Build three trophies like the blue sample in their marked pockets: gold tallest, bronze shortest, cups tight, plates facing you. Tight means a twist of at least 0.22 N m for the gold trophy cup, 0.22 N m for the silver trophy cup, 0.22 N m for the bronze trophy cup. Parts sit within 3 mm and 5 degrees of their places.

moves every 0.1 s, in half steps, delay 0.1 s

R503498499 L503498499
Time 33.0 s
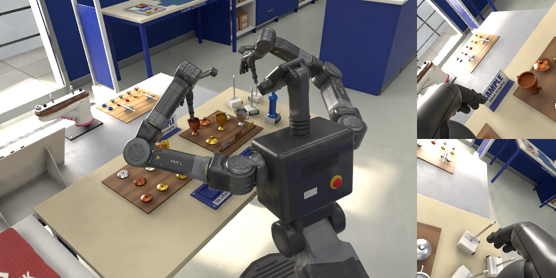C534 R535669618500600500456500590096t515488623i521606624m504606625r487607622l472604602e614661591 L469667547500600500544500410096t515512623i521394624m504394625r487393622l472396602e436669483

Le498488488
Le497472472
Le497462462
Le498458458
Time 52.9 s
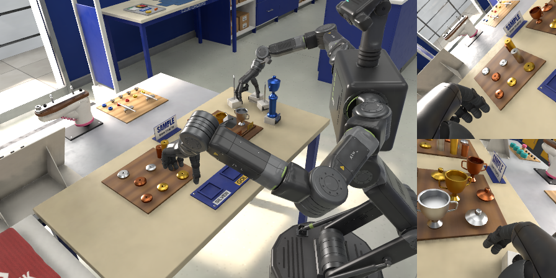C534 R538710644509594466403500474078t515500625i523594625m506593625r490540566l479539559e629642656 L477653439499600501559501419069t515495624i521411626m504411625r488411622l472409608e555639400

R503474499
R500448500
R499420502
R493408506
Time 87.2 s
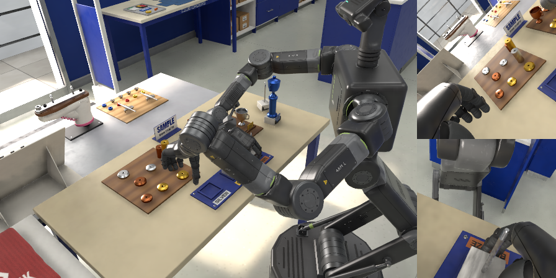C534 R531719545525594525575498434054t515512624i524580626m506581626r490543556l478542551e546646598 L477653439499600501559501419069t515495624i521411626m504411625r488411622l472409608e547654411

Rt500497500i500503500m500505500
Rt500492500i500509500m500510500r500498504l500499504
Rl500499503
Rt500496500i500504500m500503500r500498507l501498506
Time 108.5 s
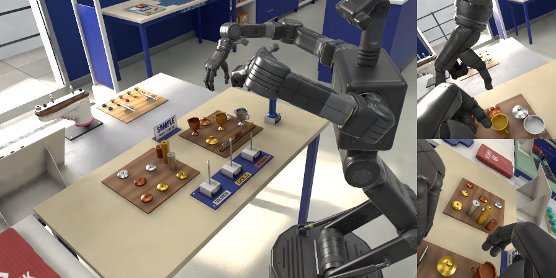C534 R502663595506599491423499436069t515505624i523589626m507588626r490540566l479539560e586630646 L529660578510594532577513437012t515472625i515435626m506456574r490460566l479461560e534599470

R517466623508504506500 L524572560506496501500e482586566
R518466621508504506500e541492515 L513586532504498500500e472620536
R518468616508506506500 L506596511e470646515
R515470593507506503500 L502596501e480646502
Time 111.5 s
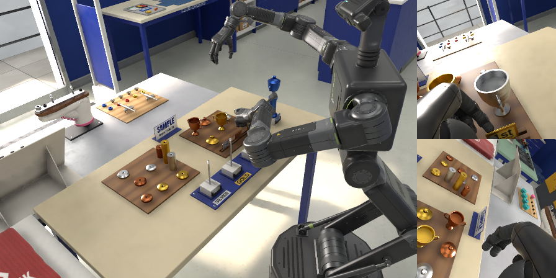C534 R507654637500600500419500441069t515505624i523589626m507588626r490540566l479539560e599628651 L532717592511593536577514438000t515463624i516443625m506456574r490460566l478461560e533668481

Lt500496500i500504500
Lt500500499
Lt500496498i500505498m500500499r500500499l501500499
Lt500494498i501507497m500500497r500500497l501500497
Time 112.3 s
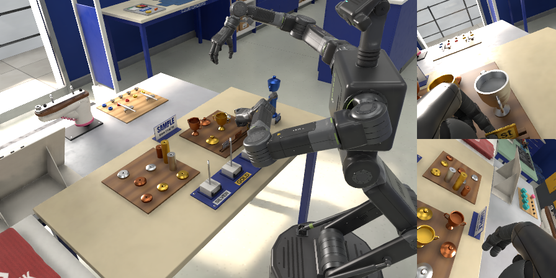C534 R507654637500600500419500441069t515505624i523589626m507588626r490540566l479539560e599628651 L533716592511593536577514438000t515461624i517447625m506456571r490460563l479461557e533668481

L503424499m500500497r500500497l500500498
L503426499
L503444499i501506498m500500497r500499498l500499498
L501468498
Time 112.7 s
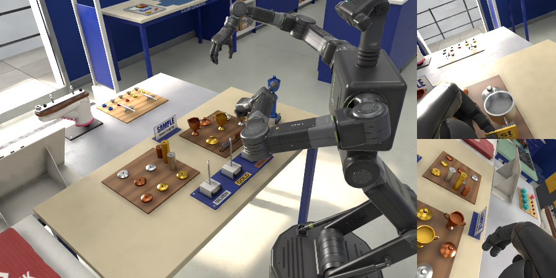C534 R507654637500600500419500441069t515505624i523589626m507588626r490540566l479539560e599628651 L533702592511593536577515438000t515460624i517447625m506456568r490460560l479461554e530660481

hold
L502496496m500499498r499499499l500499499
hold
R502496496 L501496498
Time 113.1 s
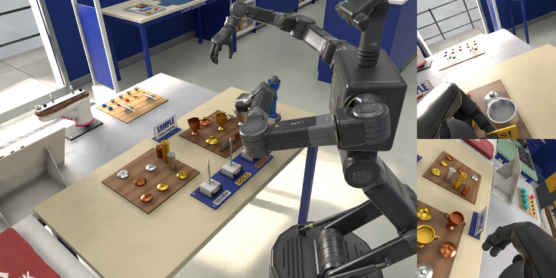C534 R507654637500600500419500441069t515505624i523589626m507588626r490540566l479539560e599628651 L533698592511593536577514438000t515460624i517447625m506456565r490459558l478459552e530658481

R502486496e494510499 L501488498e510518502
R503470497e488510497 L503470499e525536502
R503454497e485500494 L503456497e537538505
R503444497e482490490 L503446497e540526508
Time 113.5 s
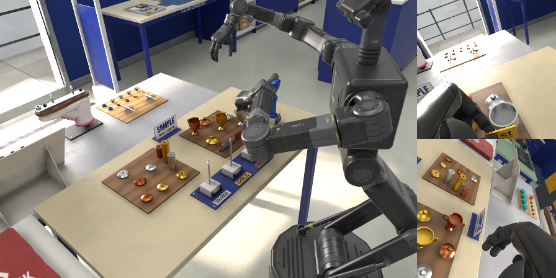C534 R508650637499600500419500441069t515505624i523589626m507588626r490540566l479539560e597630651 L533694592511593536577514438000t515460624i517447625m506455564r490458558l478459552e532661481

R502446496e482486490 L502448496e537514511
R501452498e484482491 L501452498e534504512
R499456497e486482492 L501458498e534500512
R500456496e487482490 L501458498e536498513
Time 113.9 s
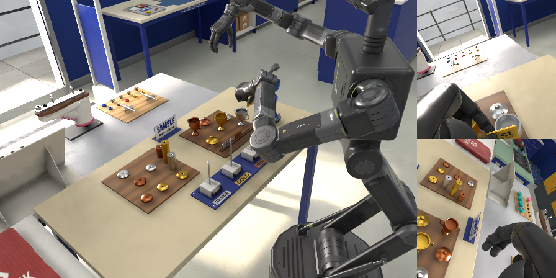C534 R508640637499600500419500441069t515505624i523589626m507588626r490540566l479539560e594627649 L533684592511593536577514438000t515460624i517447625m506455564r490458558l478459552e539665482

R502462496e489484491 L501464498e539502515
R503476497e491494492 L503476499e541510515
Re491506492 Le533518514
L502498496
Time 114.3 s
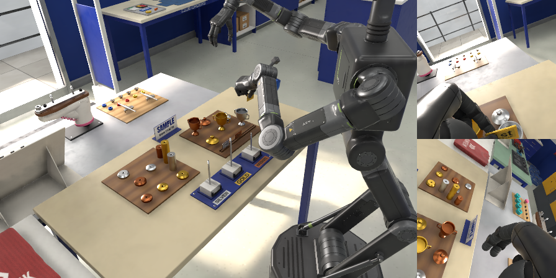C534 R507634637500600500419500441069t515505624i523589626m507588626r490540566l479539560e592624647 L533678592511593536577514438000t515460624i517447625m506455564r490458558l478459552e547665485

hold
R502494496
hold
L499494487e491492492
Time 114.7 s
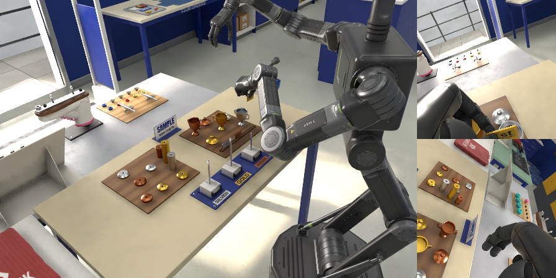C534 R507634636500600500419500441069t515505624i523589626m507588626r490540566l479539560e591625647 L533678592511593536577515438000t515460624i517447625m506455564r490458558l478459552e549667485

L494492463498500499500e476482466
L486488431e469484439
L477486401497502497500e475492415
L473484380496502494500e484496400
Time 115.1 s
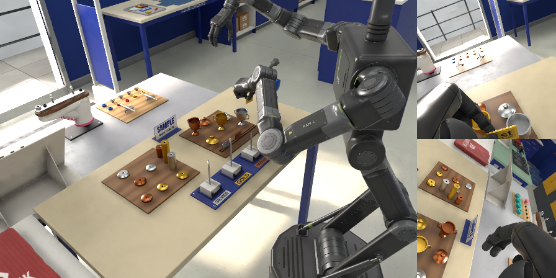C534 R507634637500600500419500441069t515505624i523589626m507588626r490540566l479539560e591625647 L530677583511593535577514438000t515460624i517447625m506455564r490458558l478459552e545665478

L472480373496502494500e494498397
L473482371496502494500e503498397
L472482373495504496500e507492397
L472482373495504496500e511482394
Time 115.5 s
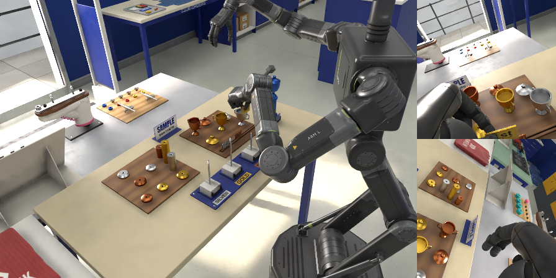C534 R507634636500600500419500441069t515505624i523589626m507588626r490540566l479539560e591625647 L524674557515593532577509437000t515460624i517447625m506455564r490458558l478459552e544665457

L472482373494502493500
L471486370494502493500
L471492370496502494500
L474510382495502496500
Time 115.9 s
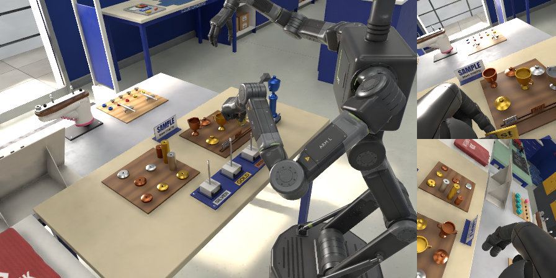C534 R507634636500600500419500441069t515505624i523589626m507588626r490540566l479539560e591625647 L518671531519594529576504435000t515460624i517447625m506455564r490458558l478459552e547660434

L480542404495502496500
L485570433
L493590465
L497598486
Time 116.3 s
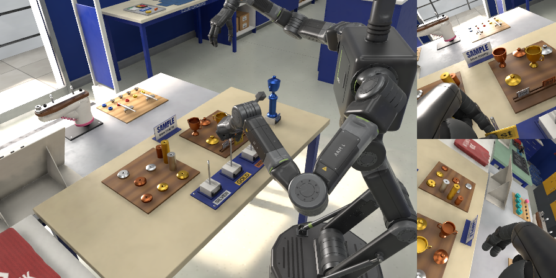C534 R508634636500600500419500441069t515505624i523589626m507588626r490540566l479539560e591625647 L514681513522594526576501435000t515460624i517447625m506455564r490458558l478459552e556659418

L502602496
L503594499
L503578499
L501556498
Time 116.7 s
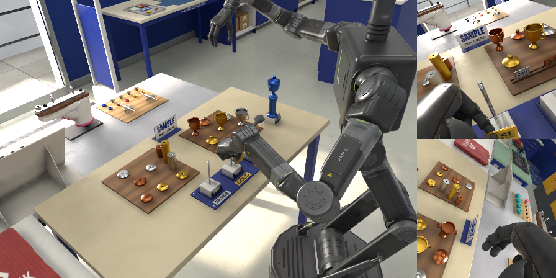C534 R507634636500600500419500441069t515505624i523589626m507588626r490540566l479539560e591625647 L514702512522594526576501435000t515460624i517447625m506455564r490458558l478459552e563665417

L502526496
hold
hold
L501498498
L501500498502496501500
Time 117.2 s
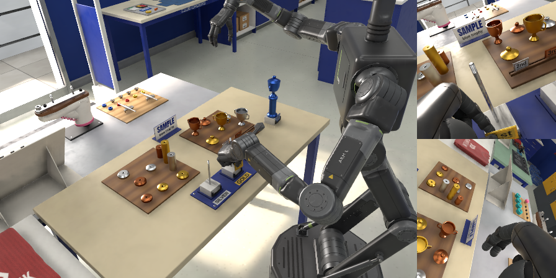C534 R507634636500600500419500441069t515505624i523589626m507588626r490540566l479539560e591625647 L514707512522594526576501435000t515460624i517447625m506455564r490458558l478459552e565668418

L502502496510488502500
L505504493515480500500
L506506492517478501500
L503506493514482502500
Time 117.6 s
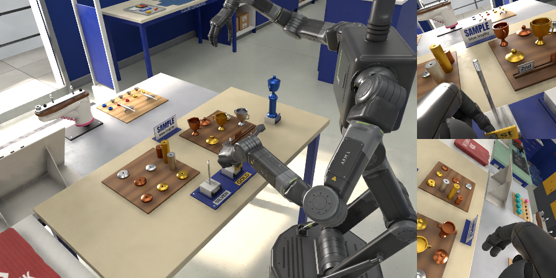C534 R507634636500600500419500441069t515505624i523589626m507588626r490540566l479539560e591625647 L514708512519592533581505441000t515460624i517447625m506455564r490458558l478459552e568669416

L502508496508490501500
L499508502
L496504505
L494502504
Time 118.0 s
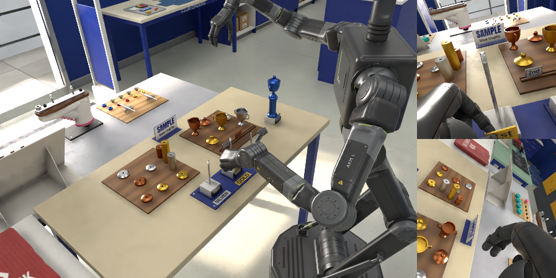C534 R508634636500600500419500441069t515505624i523589626m507588626r490540566l479539560e591625647 L514710512515590541585509448000t515460624i517447625m506455564r490458558l478459552e573671415

L495504502
L498506499
hold
L500502496
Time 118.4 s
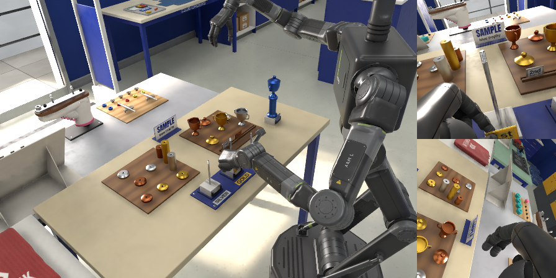C534 R507634636500600500419500441069t515505624i523589626m507588626r490540566l479539560e591625647 L513711513516590540585509448000t515460624i517447625m506455564r490458558l478459552e572672417

L502504496497500501500
L503508499495500502500
L504508502493500501500
L503508503491498501500
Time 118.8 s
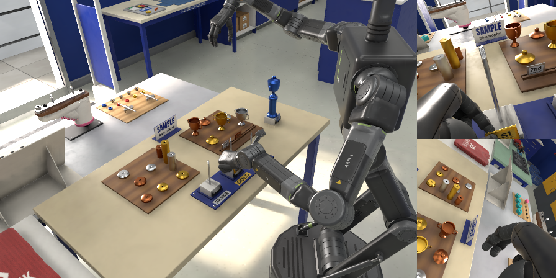C534 R507634636500600500419500441069t515505624i523589626m507588626r490540566l479539560e591625647 L513712513515591539585508448000t515460624i517447625m506455564r490458558l478459552e572672417

L503508503488498502500
L504510502488500502500
L504508502489500500500
L501498498500500500500
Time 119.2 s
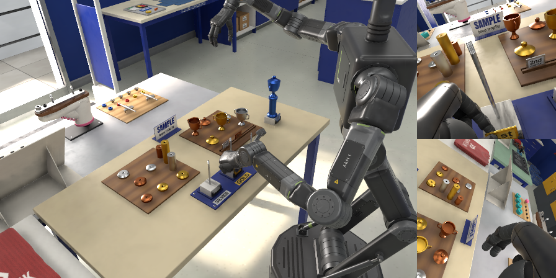C534 R507634636500600500419500441069t515505624i523589626m507588626r490540566l479539560e591625647 L513714513514594532585505448000t515461624i517448625m506455564r490458558l478459552e571673419

hold
Lt502493498r500499499
hold
hold
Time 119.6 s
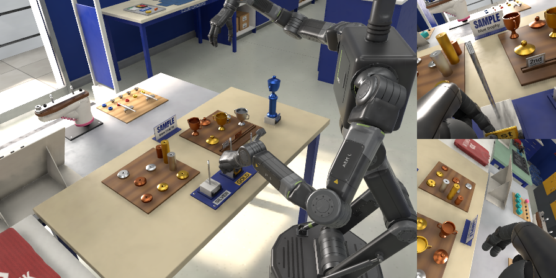C534 R507634636500600500419500441069t515505624i523589626m507588626r490540566l479539560e591625647 L513714513514594532585505448000t515461624i517448625m506455564r490458557l478459552e571673419

hold
Lt502494498i501505498
Lt501497499i500502499
Lt499500500i500499500
Lt500501500
Lt500502500i500498500
L503498499t501502500i500498500
Lt500502500i499497500
hold
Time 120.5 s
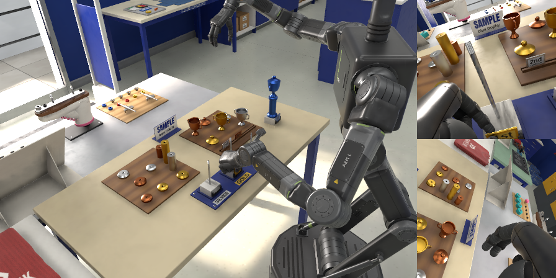C534 R507634636500600500419500441069t515505624i523589626m507588626r490540566l479539560e591625647 L513714513514594532585505448000t515463624i517446625m506455564r490458557l478459552e571673419

Li499497500m500500502r500500502l500500502
hold
Lm500500502r500501502l500501502
Lm500499503r500502503l501502503
